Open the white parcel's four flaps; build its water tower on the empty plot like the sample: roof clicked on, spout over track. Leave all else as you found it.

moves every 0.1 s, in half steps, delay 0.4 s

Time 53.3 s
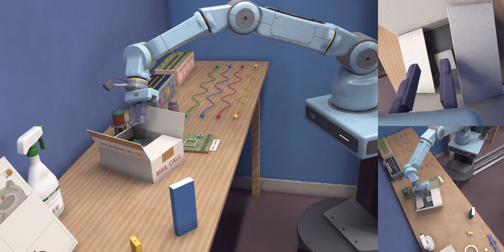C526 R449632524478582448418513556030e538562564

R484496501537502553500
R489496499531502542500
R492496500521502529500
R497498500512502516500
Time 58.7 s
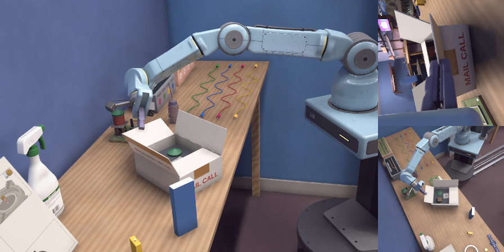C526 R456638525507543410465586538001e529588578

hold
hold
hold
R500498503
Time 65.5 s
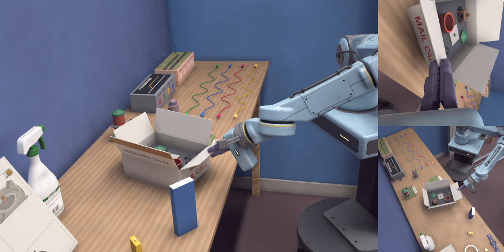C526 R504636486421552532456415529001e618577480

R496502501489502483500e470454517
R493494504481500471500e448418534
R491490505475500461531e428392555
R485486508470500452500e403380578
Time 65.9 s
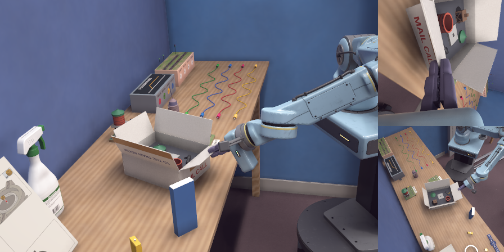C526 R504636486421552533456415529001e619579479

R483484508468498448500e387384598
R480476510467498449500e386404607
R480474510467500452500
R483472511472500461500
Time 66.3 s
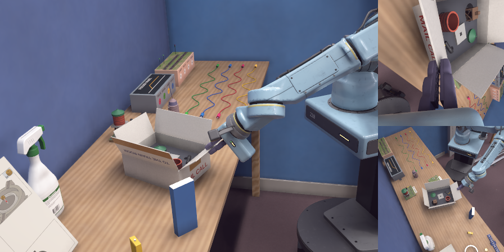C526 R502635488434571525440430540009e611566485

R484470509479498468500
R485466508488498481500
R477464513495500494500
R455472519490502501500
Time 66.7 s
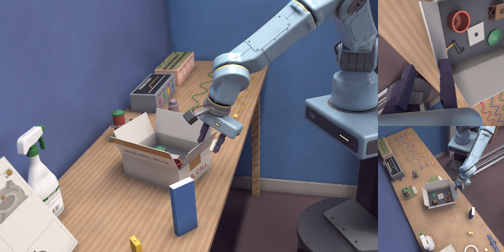C526 R498630490463593506422466552037e588546506

R428484531481504503500
R409504540474504505500
R402522538470504506500
R398538539467504506500
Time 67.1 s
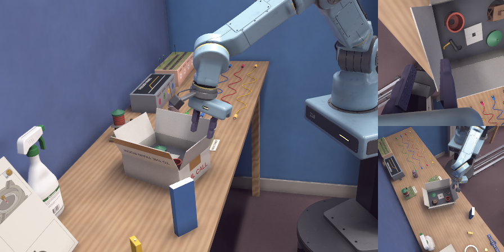C526 R494623492473596498418479553037e580542515

R402546541466506504500
R412554537469506504500
R422558531471504504500
R445554520479502503500
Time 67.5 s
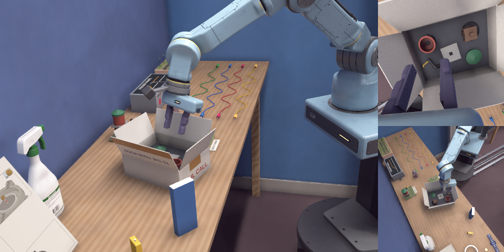C526 R474625501470593480421487560037e566545526

R471542513
R490524504
R497508500499500501500
hold
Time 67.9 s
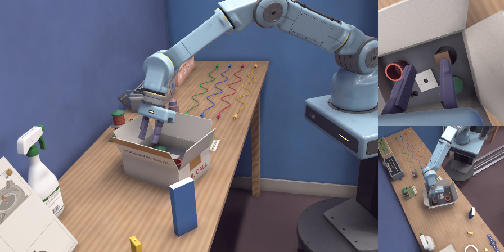C526 R457637508467586462423499564037e548557540

hold
R503514503500490500500
R505528506500480500500
R504538504500484500500
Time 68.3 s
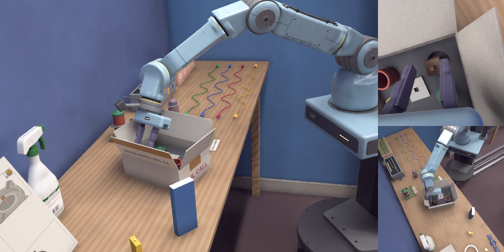C526 R454641509466585459423500564037e544562543

R503538500
R503528497
R504516499
hold
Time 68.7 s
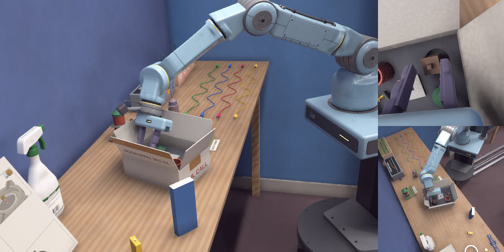C526 R455646510470585456417500556037e541565546

hold
hold
R500500500500500500485
hold
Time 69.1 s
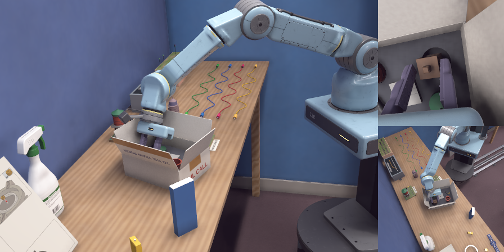C526 R456651510471585456417500556037e541566546

R501500499
hold
hold
R500500500500500500492
hold
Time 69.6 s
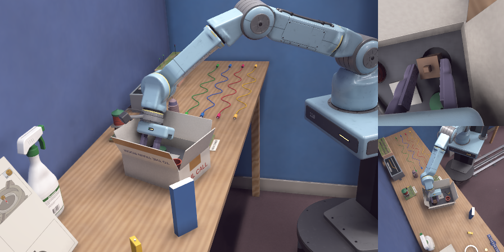C526 R456650510471585456417500556028e541566546

hold
R500478500
R501454501
R508428512500498500500
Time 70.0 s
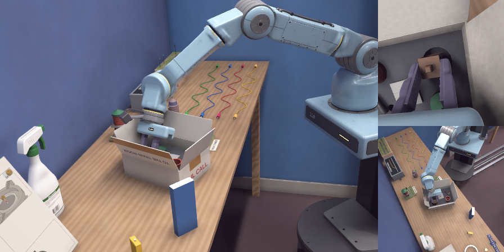C526 R456650510471585456417500556027e541566546

R517414525500494500500
R533408545500490500500
R544414560501486499500
R554424570501484499500
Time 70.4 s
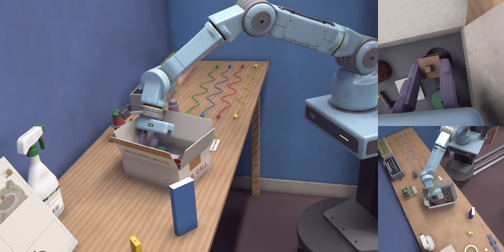C526 R457644510471585456417500556027e543561546

R560434575501484499500
R566450578500484500500
R568470574500486500500
R560506562501488499500
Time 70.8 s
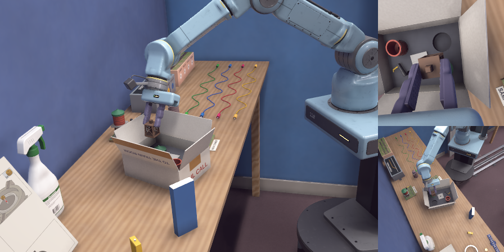C526 R463627518473585455413500550027e549548552

R548540546500488497500
R534576531499486499500
R525600518499486501500e462532532
R515608508500488500500e452546528
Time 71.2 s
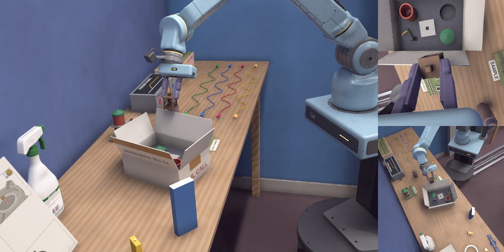C526 R477616535478585452408499540027e560533564

R508604503500490500500
R503580500500494500500
R500554500
R500528500
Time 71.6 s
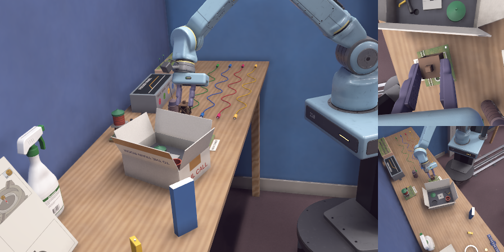C526 R486633542484585450405500530027e554538572

hold
hold
hold
hold
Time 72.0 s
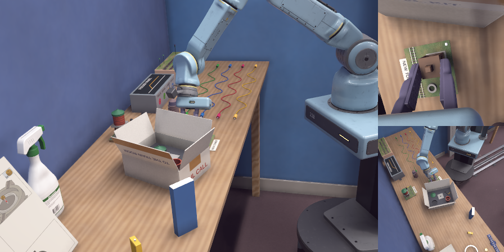C526 R486649542487585449403500526027e548545574

R501502501
R501506501497500500500
R503506503
R501506504
R501508501499502499500
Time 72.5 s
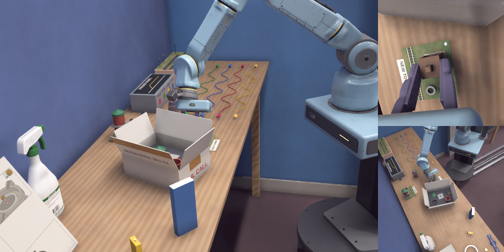C526 R486649542487585449403500526027e548545574

R500512500
R500512500500500500500
R500510500
R500506500
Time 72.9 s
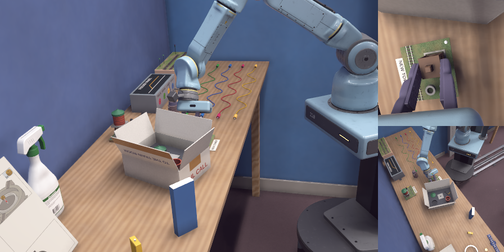C526 R487651543487584448404501526027e547546575

hold
hold
hold
R500500500500500500510
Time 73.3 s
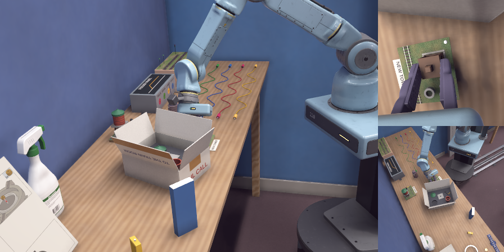C526 R487653543487584448404501527027e546547576

R499498501500500500507
R496498501
hold
hold
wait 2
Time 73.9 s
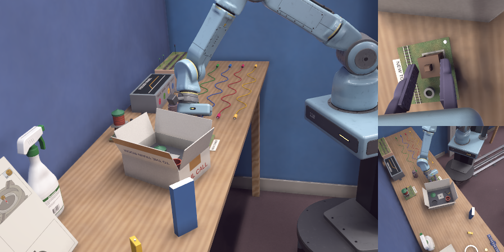C526 R486653543487584448404501527034e546547576

hold
R500478500
R500452500501500499517
R499422496506502497500
R493406490512506495500
R486400475517508492500
R478410461519510491500
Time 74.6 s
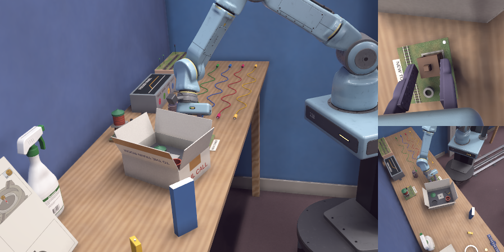C526 R486651543487584448404501527034e547546575

R467440441520510492500
R461472425519512494500
R457512415519512494500
R459540413522512494500
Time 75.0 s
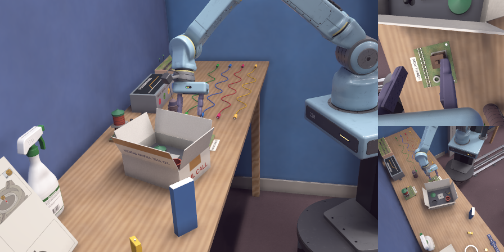C526 R484629539488589457405503531051e557536563

R464568422522510494500
R474580439517510495500
R485570465511508498500
R492552485
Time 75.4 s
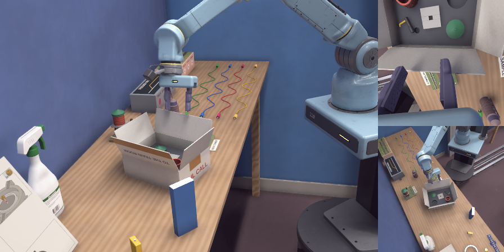C526 R475625523490595471408502540051e553546545

R497528497
hold
hold
hold
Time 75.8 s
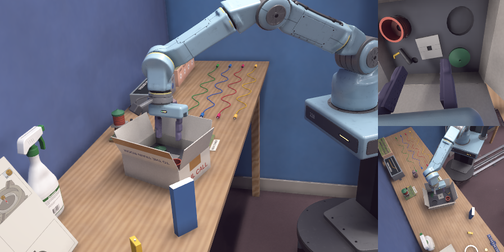C526 R470639512492598483411500546051e549559536

hold
R500518500
R500538500
R500546500
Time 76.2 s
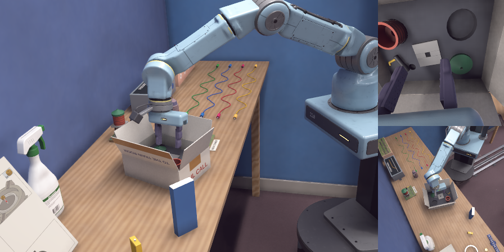C526 R470642512491598483411500546051e548561535

R501542499
R501528499
R503514497
hold
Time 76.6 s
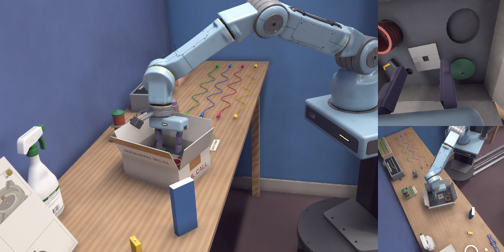C526 R470649512491598483411500546051e547564534

hold
R500500500500500500486
hold
R501500499
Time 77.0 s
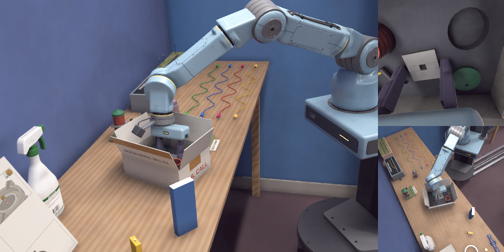C526 R470653511491598483411500546051e546565534

hold
hold
R500500500500500500492
hold
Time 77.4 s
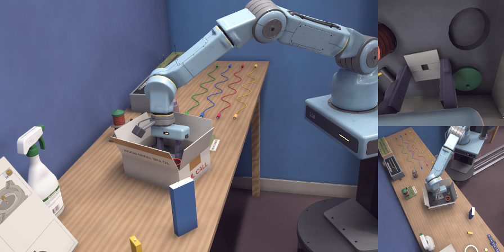C526 R470653511491598483411500546044e546565534

hold
R501476501
R503446506500498500500
R509414516500494500500
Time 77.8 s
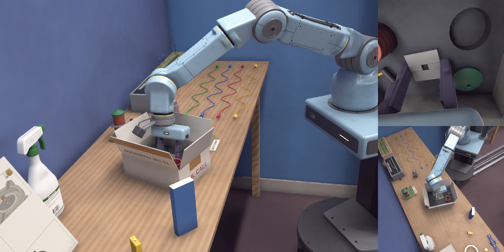C526 R470653511491598483411500546043e546565534

R514396530500492500500
R525392551500490500500
R534404569500488500500
R540432585499488499500
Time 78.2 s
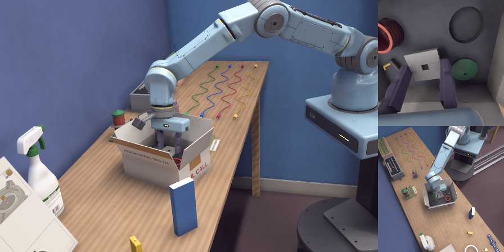C526 R471645512491598483411500545043e548562534

R540464594499488499500
R533510586501488499500
R525550572501490499500
R516586547500490500500
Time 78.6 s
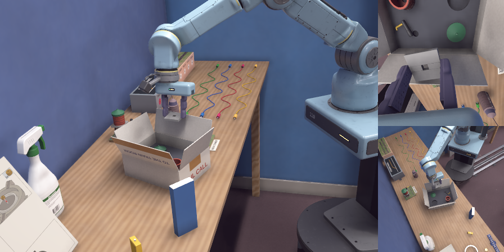C526 R478622527493598481407500537043e557542545

R509602527500490500500
R504590513500494500500
R500562503
R501530501
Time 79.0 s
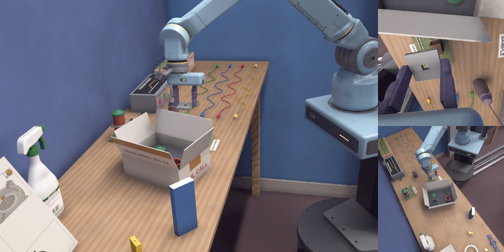C526 R484628541495598481405501530043e558538552

R500510500
hold
hold
hold
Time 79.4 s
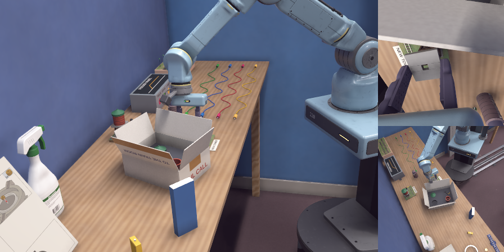C526 R485645544496598481403501526043e552544554

R499504499500498500500
R499508499
R500512500e493506507
R500512500
R499512501
